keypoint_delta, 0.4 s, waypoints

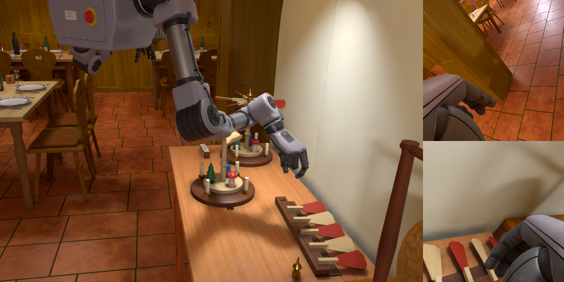R 269 498 1079, 6 100 0, 73 -5 -68, 31, tips 15 24 124, 23 70 125, 5 70 125, -11 40 66, -27 37 59. L -321 278 1880, 0 100 0, -57 0 -82, 96, tips 15 12 123, 26 -105 124, 5 -106 125, -16 -106 122, -40 -102 103. Base. Camera 1526, 1 35 94, 100 -3 0

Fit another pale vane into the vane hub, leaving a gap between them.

R537585402513500511474500475t500500500i500500500m500500500r500500500l500500499 L500500500
